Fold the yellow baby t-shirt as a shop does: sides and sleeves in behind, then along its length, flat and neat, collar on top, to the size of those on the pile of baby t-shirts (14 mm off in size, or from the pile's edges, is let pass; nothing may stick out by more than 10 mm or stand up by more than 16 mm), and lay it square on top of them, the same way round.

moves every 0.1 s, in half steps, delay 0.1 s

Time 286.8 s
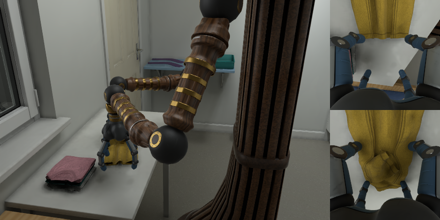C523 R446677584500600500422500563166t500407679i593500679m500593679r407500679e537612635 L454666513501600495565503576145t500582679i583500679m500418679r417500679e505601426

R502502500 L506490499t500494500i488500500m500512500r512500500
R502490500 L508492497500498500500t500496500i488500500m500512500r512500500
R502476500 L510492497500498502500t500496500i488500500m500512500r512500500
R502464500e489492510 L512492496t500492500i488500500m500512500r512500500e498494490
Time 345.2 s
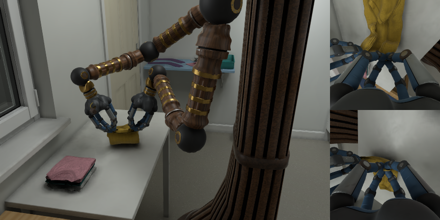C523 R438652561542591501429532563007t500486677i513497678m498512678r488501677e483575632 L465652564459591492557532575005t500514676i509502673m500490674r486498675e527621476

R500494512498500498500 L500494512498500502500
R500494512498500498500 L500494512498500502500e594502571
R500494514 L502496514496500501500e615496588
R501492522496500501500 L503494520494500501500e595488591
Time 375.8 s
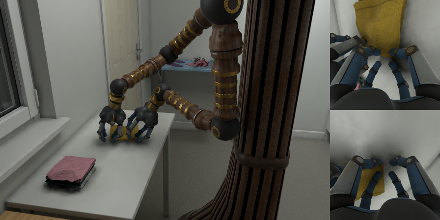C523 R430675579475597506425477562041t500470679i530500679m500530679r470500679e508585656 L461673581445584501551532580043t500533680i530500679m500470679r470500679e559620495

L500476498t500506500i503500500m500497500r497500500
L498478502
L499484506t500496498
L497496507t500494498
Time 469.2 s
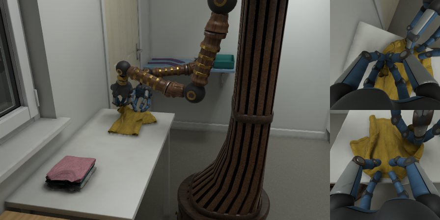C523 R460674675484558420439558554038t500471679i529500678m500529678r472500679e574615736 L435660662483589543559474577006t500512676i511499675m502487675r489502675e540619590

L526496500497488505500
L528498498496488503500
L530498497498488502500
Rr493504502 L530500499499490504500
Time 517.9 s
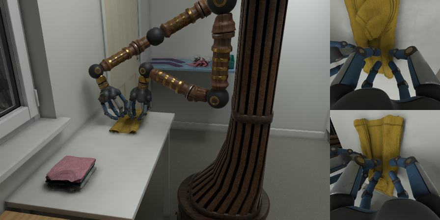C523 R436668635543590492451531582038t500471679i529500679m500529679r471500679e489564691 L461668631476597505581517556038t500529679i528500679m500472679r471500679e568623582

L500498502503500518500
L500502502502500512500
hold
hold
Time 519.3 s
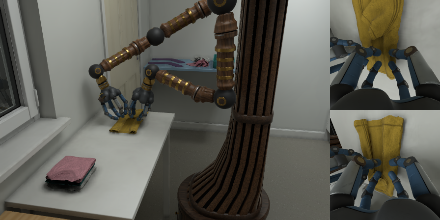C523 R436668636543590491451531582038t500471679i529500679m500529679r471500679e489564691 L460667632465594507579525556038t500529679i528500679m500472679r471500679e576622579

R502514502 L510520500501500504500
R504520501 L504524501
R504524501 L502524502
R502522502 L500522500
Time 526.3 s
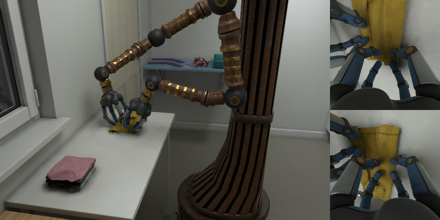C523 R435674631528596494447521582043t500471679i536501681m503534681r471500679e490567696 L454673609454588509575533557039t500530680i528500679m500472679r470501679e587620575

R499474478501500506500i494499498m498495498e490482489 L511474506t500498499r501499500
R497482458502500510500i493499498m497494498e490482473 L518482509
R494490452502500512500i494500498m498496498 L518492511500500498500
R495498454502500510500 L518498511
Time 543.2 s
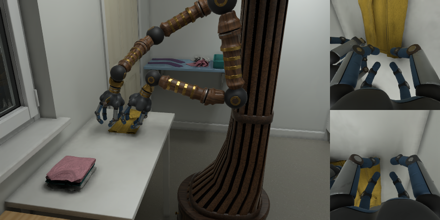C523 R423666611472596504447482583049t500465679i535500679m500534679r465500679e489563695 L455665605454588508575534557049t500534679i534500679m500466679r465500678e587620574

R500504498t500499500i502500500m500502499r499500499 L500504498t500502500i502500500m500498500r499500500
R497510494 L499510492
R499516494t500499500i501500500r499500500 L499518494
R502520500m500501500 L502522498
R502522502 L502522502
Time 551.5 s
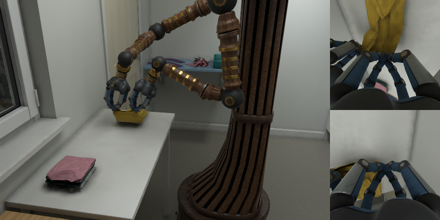C523 R429651627470595493448490585006t500486675i508498672m500511673r489501673e491561725 L461651620452588498574542552004t500513676i509502673m500490674r488498675e583621576

R513480545490500502500e520500562 L511480543490500502500
R513484545490500502500e522498561 L511484545490500502500
R511488547490500502500e528502560 L511486545490498502500
R511492547490500502500e531506558 L511492545492500503500
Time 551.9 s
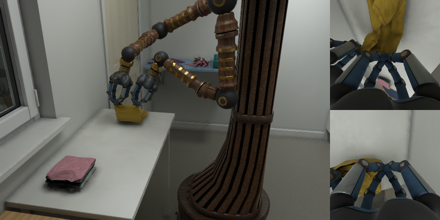C523 R431647636469594486448495585006t500486675i508498672m500511673r489501673e496562739 L463646629451586491574547549004t500513676i509502673m500490674r488498675e577622578

R513498545490500502500 L511498545492500501500
R513502545492500501500 L511502545490500502500
R511506545492500501500 L511506543490500502500
R511510545490500502500e538508549 L511510545492500501500
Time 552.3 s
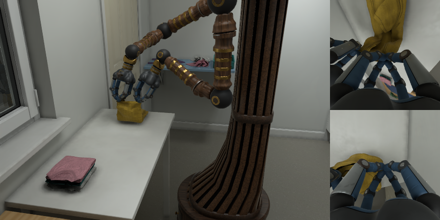C523 R434646646468592479448501585006t500486675i508498672m500511673r489501673e504564751 L465646638449585485573552546004t500513676i509502673m500490674r488498675e571622581

R511510545490500502500 L511510545492500501500
R511512545492500501500 L511512543492502501500
R513514543492500501500 L510514541492502501500m500511493
R512516541492500501500e540506538 L508516539492500501500
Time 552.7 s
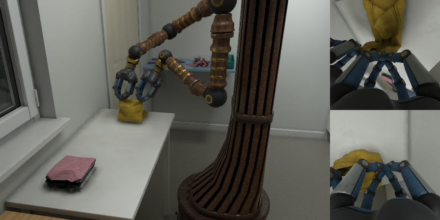C523 R436649656466590473448506585006t500486675i508498672m500511673r489501673e513566762 L467648648448583479572555542004t500513676i509502673m500490674r488498675e565623585

R512518539492500501500e538504535 L510518539492500501500
R510520539492500501500e539508530 L510522537492500501500
R510526537492500501500e539512528 L508524537492500501500
R510526535492500501500e536508525 L509524533492500501500
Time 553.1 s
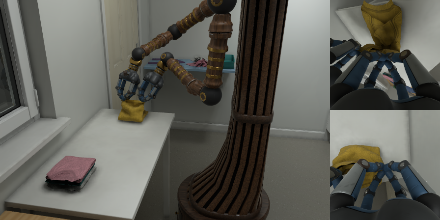C523 R438653665465588467448511584006t500486675i508498672m500511673r489501673e522568769 L468653657447581474571559538004t500513676i508502673m501490674r488498675e559622590

R509524531492500501500e532506521 L509524531494500501500
R508522527494500503500e527506518 L508522527496502501500
R510522523494500501500 L506522523496502501500
R507518519 L505520519496500501500
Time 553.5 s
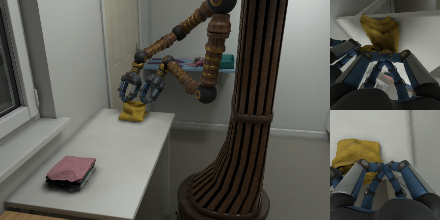C523 R439659672464585462447515584006t500486675i508498672m500511673r489501673e530570774 L470658664446578469571562534004t500513676i508502673m501490674r488498675e554621594

R505518517496500501500 L505518517
R506520515 L504518515498500500500
R506518513498500500500 L506518511
R504514510498500500500 L506516509
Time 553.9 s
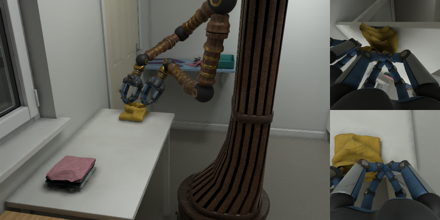C523 R440663676464584460447517583006t500486675i508498672m500511673r489501673e534572777 L470663668446577467570563533004t500513676i508502673m501490674r488498675e551621597

R503514508 L504514510498502500500
R503514508 L503512508
R503512508500500500500 L503512506500500500500
R503506504 L502508502
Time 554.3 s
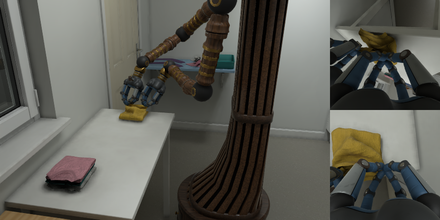C523 R441667678464584459447518583006t500486675i508498672m500511673r489501673e536573777 L471666671445576466570564531004t500513676i508502673m501490674r488498675e550620599

hold
hold
hold
hold
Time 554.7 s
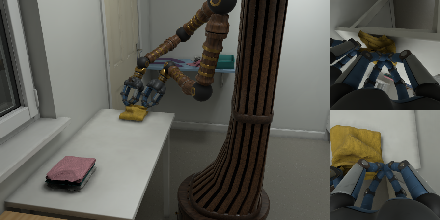C523 R441668679464583458447518583006t500486675i508498672m500511673r489501673e536573777 L471667671445577466570564532004t500513676i508502673m501490674r488498675e550620599

hold
R501498494e494494499 L501498496
hold
hold
hold
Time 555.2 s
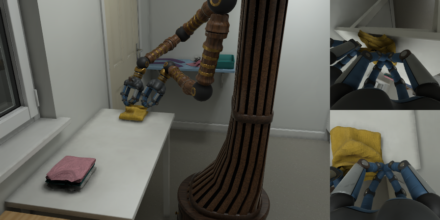C523 R441668679464583458447518583006t500486675i508498672m500511673r489501673e535572777 L471667671446577466570564532004t500513676i508502673m501490674r488498675e550620599

hold
R502502502 L502502502
R503504504 L503504504
R503506508 L503506506
R504508510 L503506508
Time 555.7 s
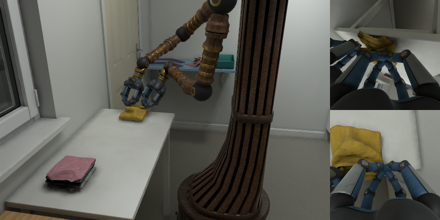C523 R441668679464583458447518583006t500486675i508498672m500511673r489501673e536572777 L471668672446577466570564531004t500513676i508502673m501490674r488498675e550620599

R504508510 L503508508
R503508508 L501508508
R505510505 L501510506
R505510503 L503510506
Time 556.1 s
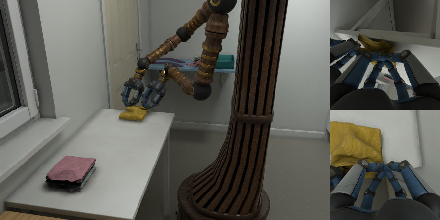C523 R441671682464583458447518583006t500486675i508498672m500511673r489501673e537573777 L472670674445577466570564531004t500513676i508502673m501490674r488498675e548619601

R505508503 L505508503
R504506501 L502506502
L502504500
hold
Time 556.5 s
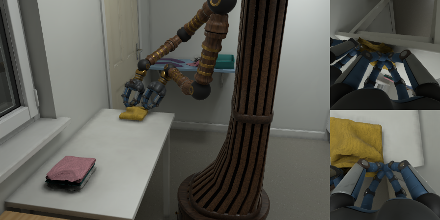C523 R442673683464583458447519583006t500486675i508498672m500511673r489501673e538573777 L472672675445577466570564532004t500513676i508502673m501490674r488498675e548619601

hold
hold
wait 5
R500498498506500499500t500506497i496502498m500493496r508499496 L500496498508500499500t500492496i493498496m499509495r511502494
R500496500516500498500t500499500i504502502m500501500r500499500 L500494498516500498500t500499499i501498500m499501499r503502498
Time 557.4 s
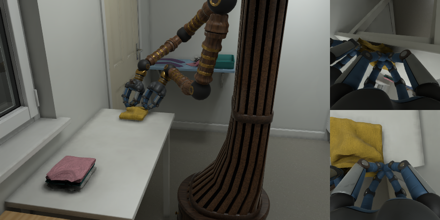C523 R442673683464584459447518583006t500486675i508498672m500511673r489501673e538573777 L472672675446577467570564532004t500513676i508502673m501490674r488498675e548619601

R498492498522500497500t500493503i513502506m500509504r491499504e463486486 L498492498522500497500t500508502i512498505m499490504r492502503
R497492496526500496500t500491503i515501506m500512505r488499505e452482481 L498492498526500496500t500508502i512498505m500489504r491502503
R495492497530500495500t500490503i514501505m500512505r486500505 L497492496530500495500t500512502i515499504m500486503r485502503
R497490496531500493500t500495501i507500502m500506502r493500502 L497490496532500495500t500504501i506500502m500494502r494501502
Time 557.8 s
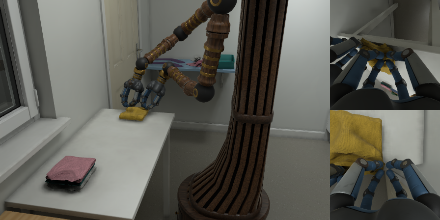C523 R441672683466590473447505585024t500478678i520500677m500521677r480500678e531571775 L471671676448583480572555542021t500521678i519500677m500481678r481499677e552620596

R497488496533500493500t500495500i507500501m500506501r494500501 L495488497532500495500t500506500i508500501m500492501r492500501
R497490496533500493500t500497500i504500500m500504500 L497490496531500493500
R497492494532500495500r497500500e438478455 L497492492529500493500m500496500
R499492494528500496500e445480458 L499492492526500496500
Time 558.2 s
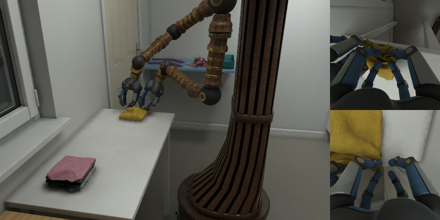C523 R441670684471596496447488584036t500472679i528500679m500528679r472500679e519568767 L470669676453588501574539554036t500528678i528500679m500472679r472500679e559622590

R501494496e465488471 L499494494516500499500
R501496496506502499500e488496488
L502498500
R502500498500500500500
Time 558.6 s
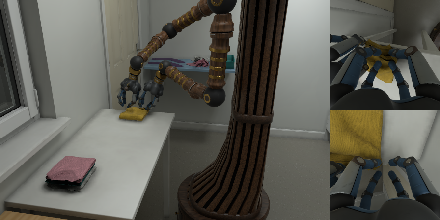C523 R440670684473596506447480583037t500471679i528500679m500528679r471500679e512565762 L470669676454588509575533557038t500529678i529500679m500471679r471500679e564622586

hold
R502498498
R501498494501500496500 L499498494502500498500
R498500488504500487500 L496500488505500493500
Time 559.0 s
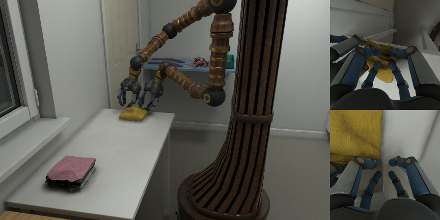C523 R440670684473596506447480583037t500471679i528500679m500528679r471500679e512565762 L470669676454588509575533557038t500529678i529500679m500471679r471500679e564622586

R498504484505500483500 L492502485506500489500
R498508484505500483500 L492506485506500489500
R498508488506500487500 L494508491509502491500
R503508495509500491500 L497508496509502493500
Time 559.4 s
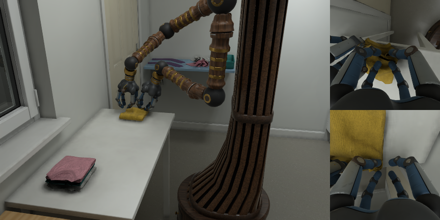C523 R440671681485598509445484582037t500471679i528500679m500528679r471500679e507564755 L469670673460591513577525559038t500529678i529500679m500471679r471500679e564622586

R505504503509502494500 L499504504509500494500
R504502512510502496500 L504502512508500497500
R504500514508500499500 L507502517508500499500
R507500517508500499500e489490496 L505500519510500498500
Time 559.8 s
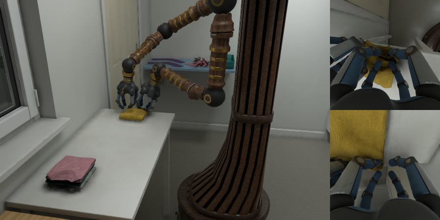C523 R440673683489598516445481581037t500471679i528500679m500528679r471500679e504564751 L468671675464591519578518560038t500529678i529500679m500471679r471500679e564622585

R505498519508500499500 L505500521508500499500
R505500517 L505500517
R506504515 L506502515
R506506511 L504504512
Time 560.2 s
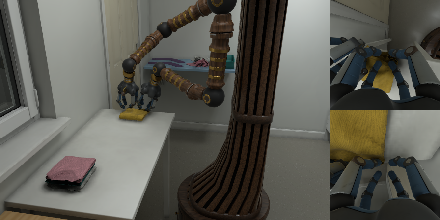C523 R441673687489598520445478580037t500471679i528500679m500528679r471500679e503562751 L469672680465591523578515560038t500529678i529500679m500471679r471500679e563622586

R503506506 L503508508
R500510502 L502510502
R500508500 L502508500
R502506500 L500506498
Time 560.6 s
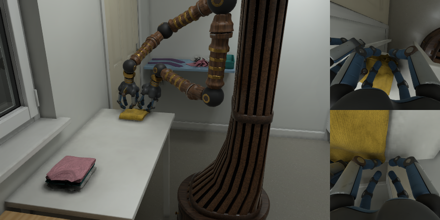C523 R442675688490598519445478580036t500473678i528500679m500528679r471500679e504563752 L470674681465591523578515560038t500529678i529500679m500471679r471500679e562622586

hold
Lr499501501
Rt500497502
Rt500496502
hold
Lr497501502
Rt500495502
R500496502 L502492500
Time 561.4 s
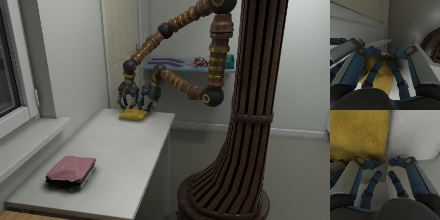C523 R442675688490598519445479580036t500473678i528500679m500528679r471500679e504563752 L470674681465591523578515560038t500529678i529500679m500471679r473500678e562622586

R500486502t500495503 L502480500
R500476500500500500500 L502470498r497501501
R500468500496500501500e500484514 L502460498r499500500
R500470502492500503500t500501499e508486523 L503462495r501500499
